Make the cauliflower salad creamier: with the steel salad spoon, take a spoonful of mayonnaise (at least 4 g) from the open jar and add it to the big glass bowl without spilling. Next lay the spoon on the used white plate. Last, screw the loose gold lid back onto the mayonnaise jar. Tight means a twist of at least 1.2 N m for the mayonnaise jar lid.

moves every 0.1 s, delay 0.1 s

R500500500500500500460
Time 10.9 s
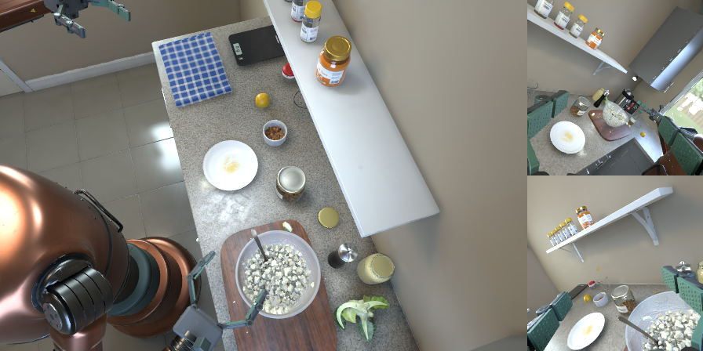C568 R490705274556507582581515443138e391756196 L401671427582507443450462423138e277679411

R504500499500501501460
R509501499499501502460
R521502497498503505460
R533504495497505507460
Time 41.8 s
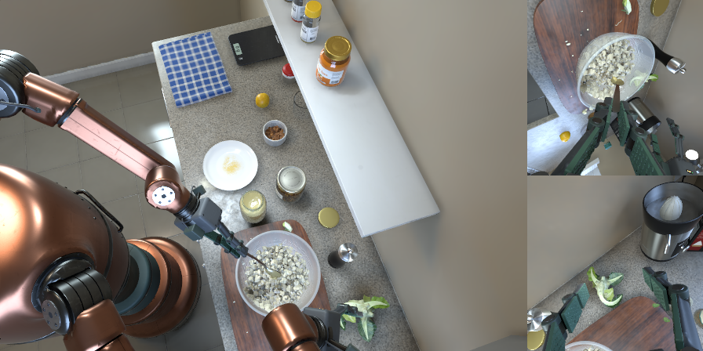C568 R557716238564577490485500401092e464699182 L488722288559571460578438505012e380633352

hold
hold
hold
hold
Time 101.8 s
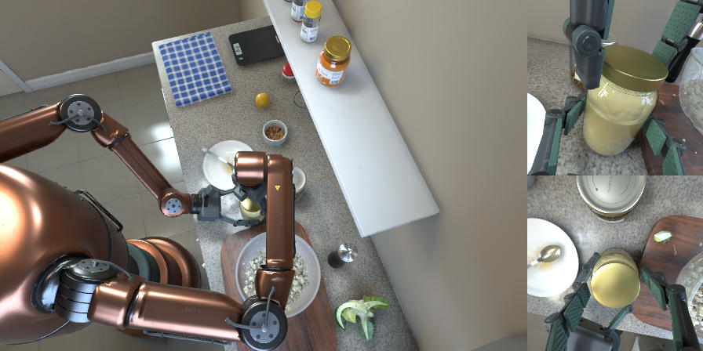C568 R496752332500600500574500432088e503701247 L495772332591541507508500400086e376703378

R500499500500460500500
R499500499500459500500
R499500500500465500500
R499500500500473500500
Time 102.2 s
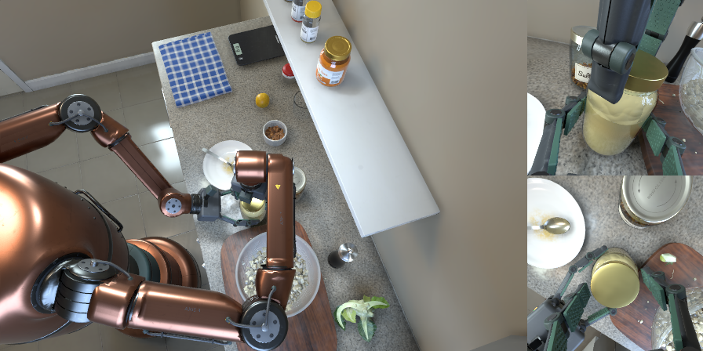C568 R496752332500600500598500478088e504699247 L495772332591541507508500400086e376703378

R500499501501485500500
hold
R500499500500499500500
R499500500500500500460
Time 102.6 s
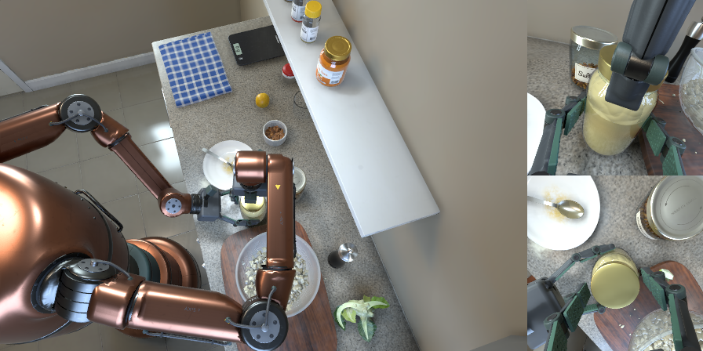C568 R496752332500600500600500497088e504698247 L495772332591541507508500400086e376703378

R499500500500500500460
R499500500500500500460
R499499500500500500460
R500499500500500500460
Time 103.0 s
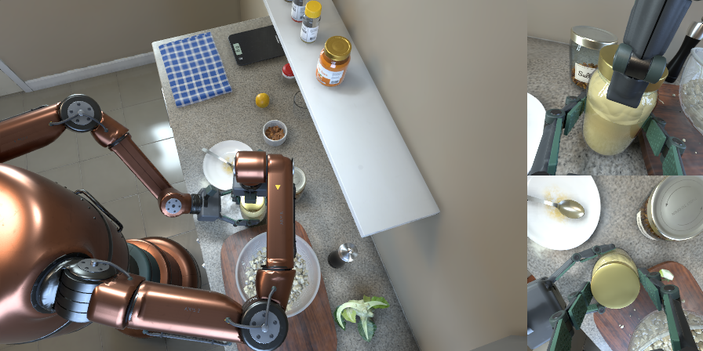C568 R496752332500600500600500497075e504698246 L495772332591541507508500400086e376703378

R499500500500500500490
R499500500500500500490
R499500500500500500490
hold
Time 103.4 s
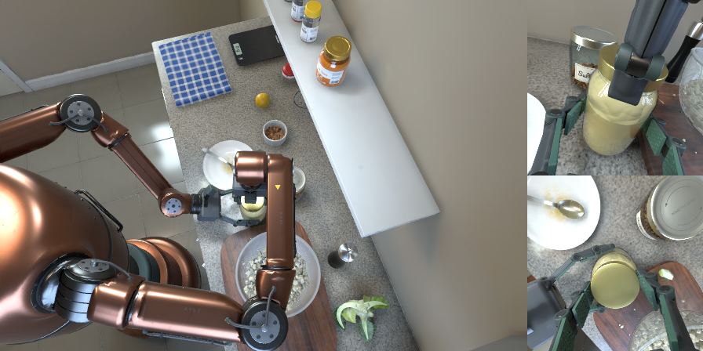C568 R496752332500600500600500497071e504698247 L495772332591541507508500400086e376703378

hold
R499501500500502500500
R499501500500510500500
R499501500500521500500
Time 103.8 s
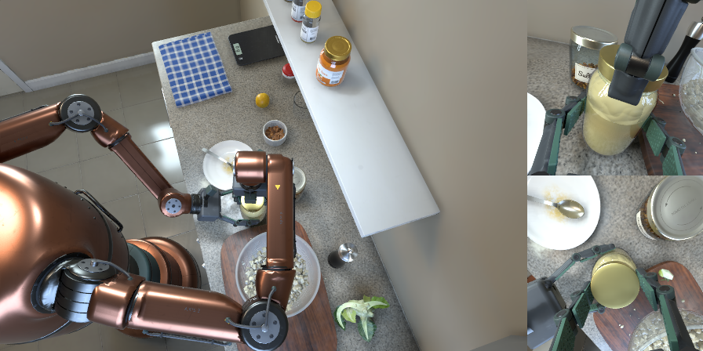C568 R496752332500600500600500496071e504698247 L495772332591541507508500400086e376703378

R499501500500536500500
R499501500500548500500
R499501500500555500500
R499501500500556500500e500506501
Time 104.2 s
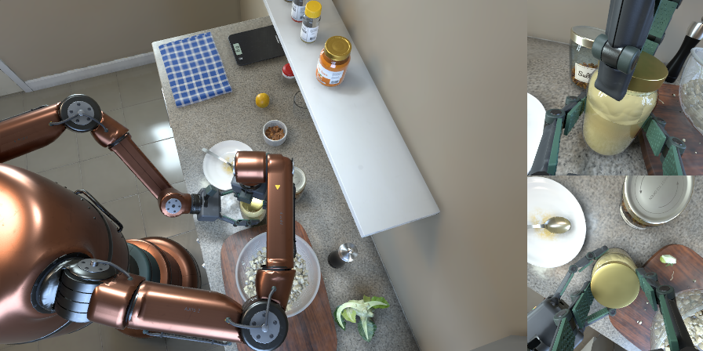C568 R496752332500600500592500460071e504699247 L495772332591541507508500400086e376703378

R499501500500548500500
R499501500500539500500
R499501500500534500500e500495500
R499500501500532501500e501489499
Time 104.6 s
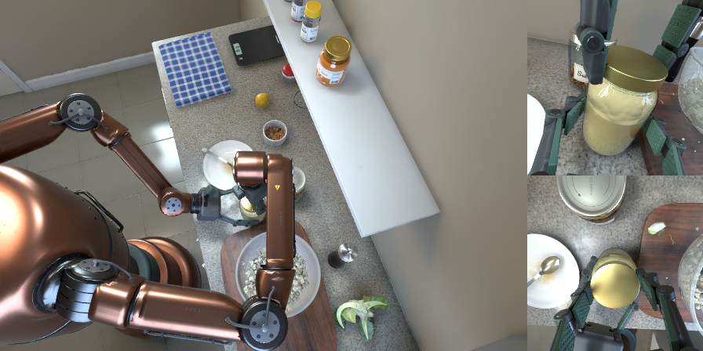C568 R496752332500600500554500416072e504700247 L495772332591541505506500400086e376703379

R500500501500523500500
hold
hold
hold
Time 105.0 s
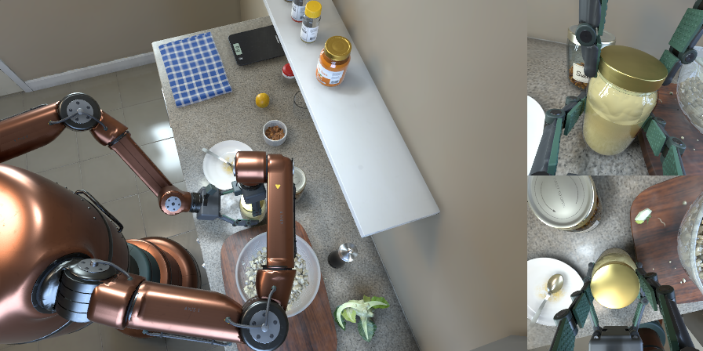C568 R496752332500600500529500404070e504697247 L495772332591541504505500400086e376703379

hold
hold
hold
hold
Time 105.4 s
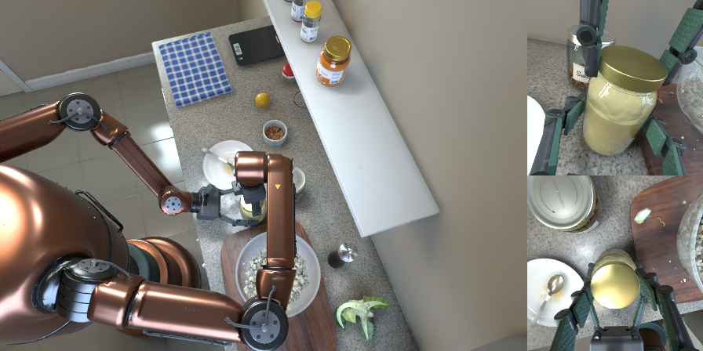C568 R496752332500600500529500404070e504697247 L495772332591541504505500400086e376703379

hold
R499500501500513500500
R499500501500523500500
R499500501500530500500
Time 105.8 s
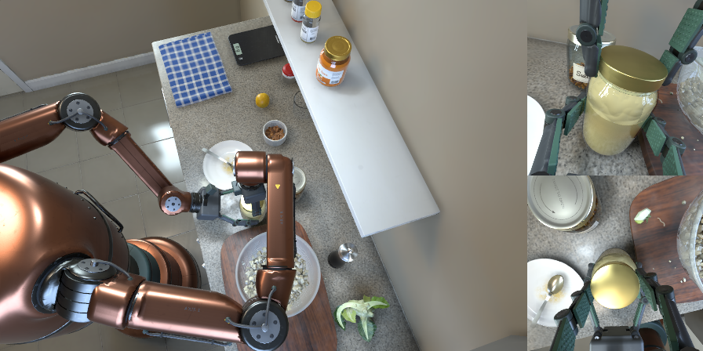C568 R496752332500600500527500404071e504697247 L495772332591541504505500400086e376703379

R500500501501531500500
R500500501501532500500
R500499501501531500500
R500499501500523500490
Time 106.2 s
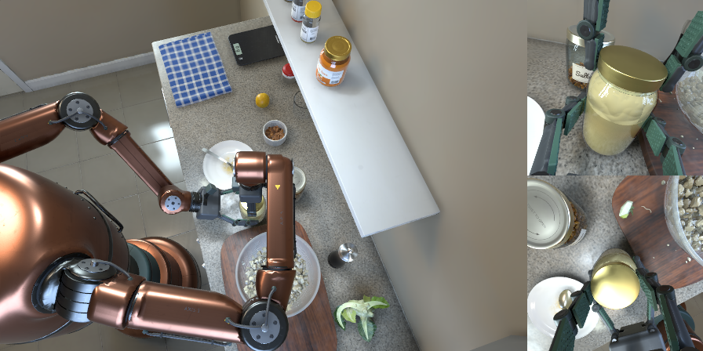C568 R496752332500600500495500400072e504698246 L495772332591541503504500400086e375703379

R500499501500513500490
R500499501500505500490
hold
hold
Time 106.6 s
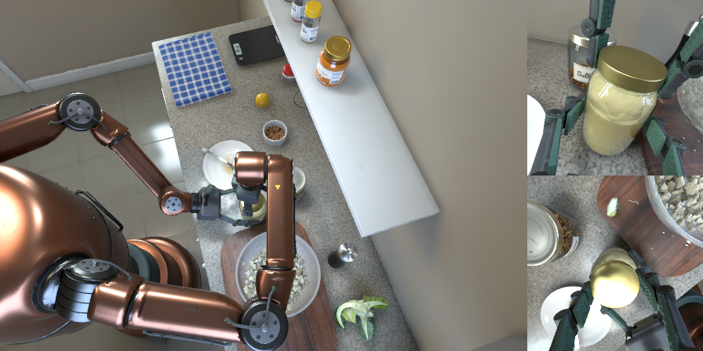C568 R495752332500600500477500403071e504698246 L495772332591541505506500400086e376703379

hold
hold
hold
hold
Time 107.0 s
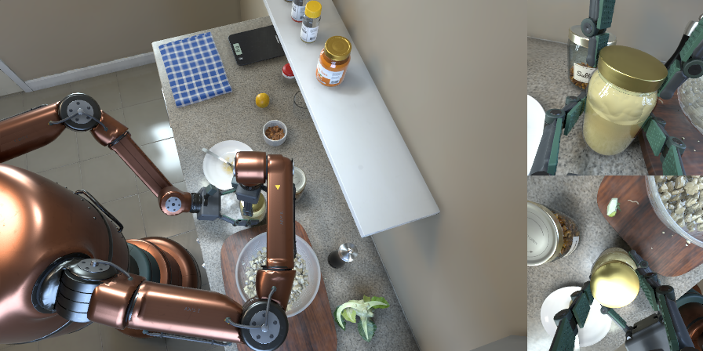C568 R495752332500600500477500403071e504698246 L495772332591541505506500400086e376703379

hold
hold
hold
hold
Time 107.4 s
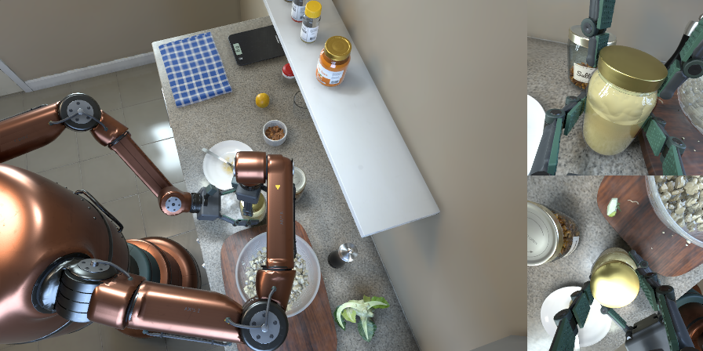C568 R495752332500600500477500403071e504698246 L495772332591541505506500400086e376703379

hold
hold
hold
hold
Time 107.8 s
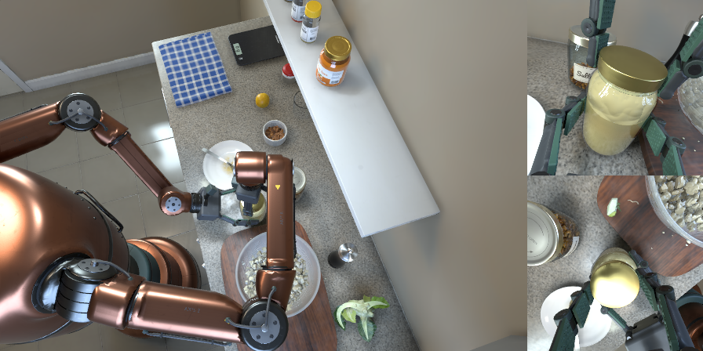C568 R495752332500600500477500403071e504698246 L495772332591541505506500400086e376703379

hold
hold
hold
hold
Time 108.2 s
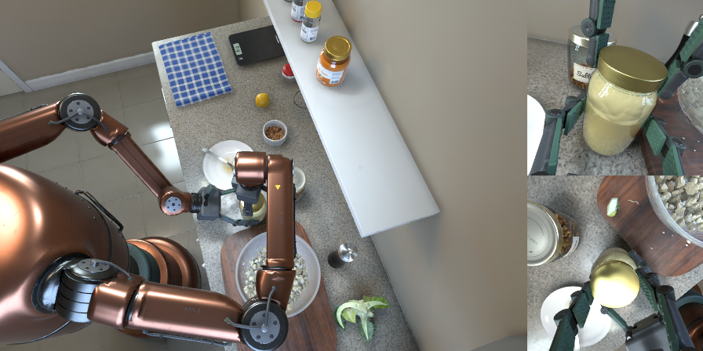C568 R495752332500600500477500403071e504698246 L495772332591541505506500400086e376703379

hold
hold
hold
hold
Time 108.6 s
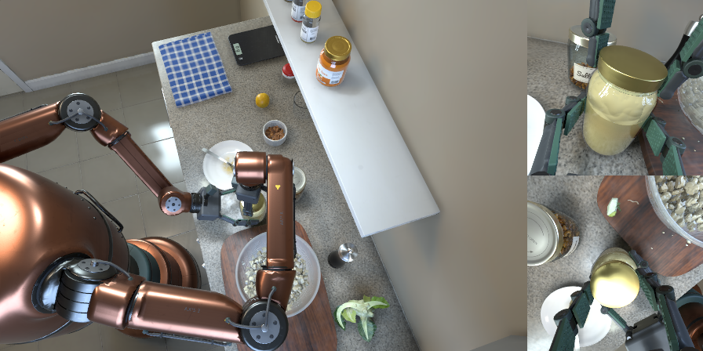C568 R495752332500600500477500403071e504698246 L495772332591541505506500400086e376703379

hold
hold
hold
hold
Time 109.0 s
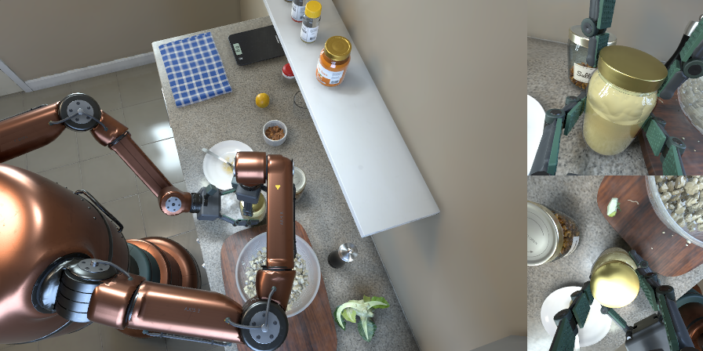C568 R495752332500600500477500403071e504698246 L495772332591541505506500400086e376703379

hold
hold
hold
hold
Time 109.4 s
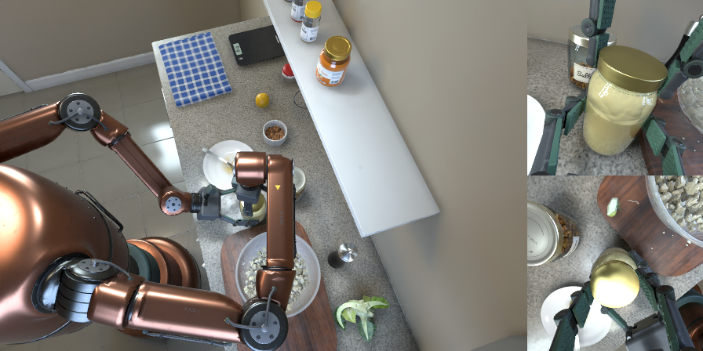C568 R495752332500600500477500403071e504698246 L495772332591541505506500400086e376703379

hold
hold
hold
hold
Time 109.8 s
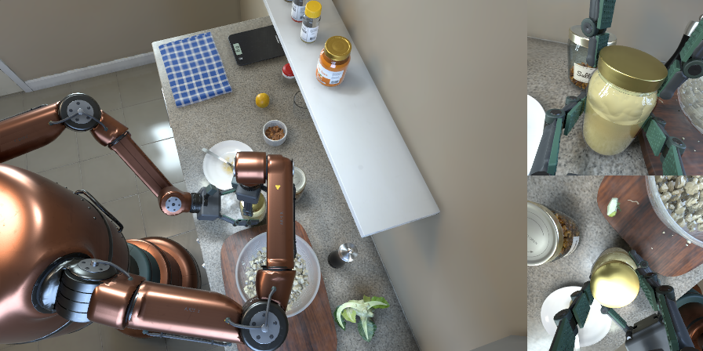C568 R495752332500600500477500403071e504698246 L495772332591541505506500400086e376703379

hold
hold
hold
hold
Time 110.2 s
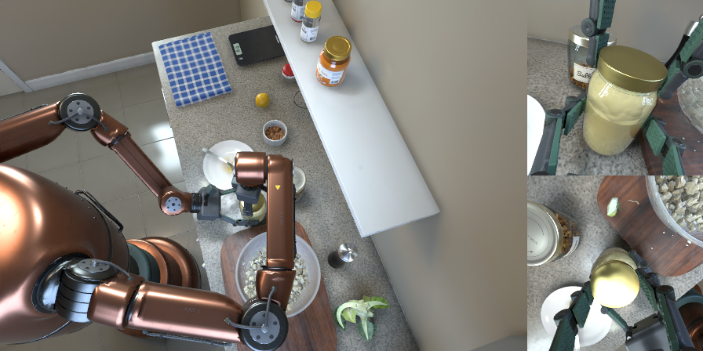C568 R495752332500600500477500403071e504698246 L495772332591541505506500400086e376703379

hold
hold
hold
hold
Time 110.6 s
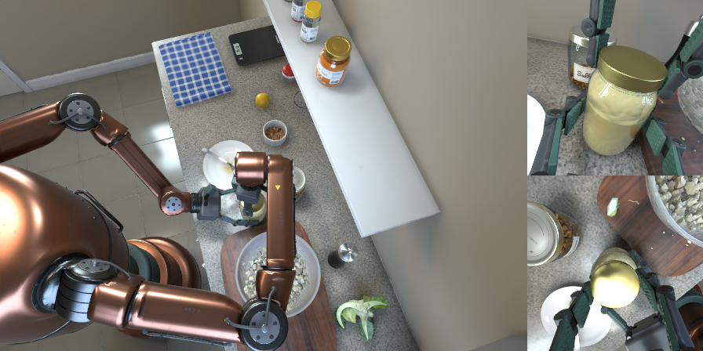C568 R495752332500600500477500403071e504698246 L495772332591541505506500400086e376703379

hold
hold
hold
hold
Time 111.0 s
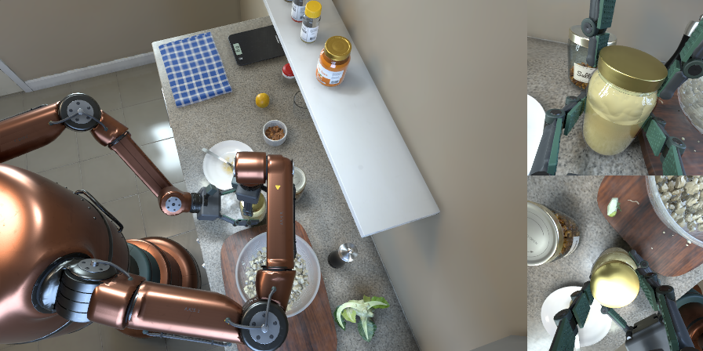C568 R495752332500600500477500403071e504698246 L495772332591541505506500400086e376703379

hold
hold
hold
hold
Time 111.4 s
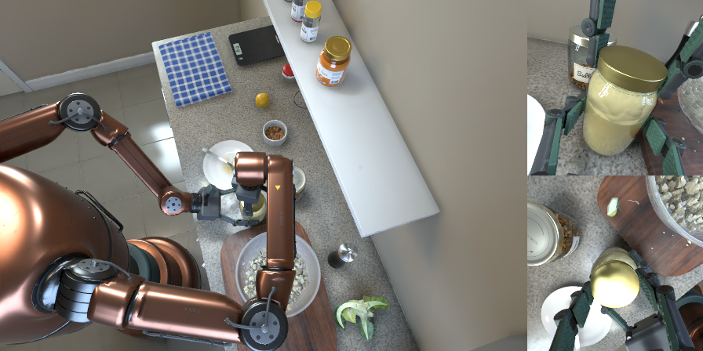C568 R495752332500600501477500403071e504698246 L495772332591541505506500400086e376703379

hold
hold
hold
hold
